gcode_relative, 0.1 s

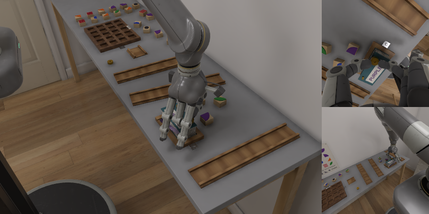R 586 -219 70, 0 0 -100, -83 -56 0, 16, tips 0 -22 158, 30 105 172, 0 18 160, -30 98 175. Camera 297 -844 723, 23 72 -66, 93 -36 -7

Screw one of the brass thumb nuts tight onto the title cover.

G91 G1 X-0.3 Y0.3 Z-0.8 A0.0 B0.0 C-4.7 S1.3
